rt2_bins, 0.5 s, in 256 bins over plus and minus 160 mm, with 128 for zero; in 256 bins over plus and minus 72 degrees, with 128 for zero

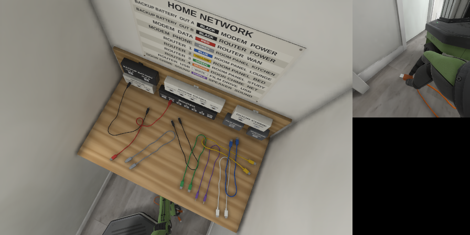R 191 -384 160, -23 -51 -83, -91 41 0, 3, tips 16 34 124, 16 60 125, 6 45 62, -10 43 56. Base. Camera 304 -398 2063, 30 -7 -95, -24 -97 -1

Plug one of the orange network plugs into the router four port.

0 128 128 163 128 128 128 255 128 128 128 128 128 128 128 128 128 128 128 128 128 128 128
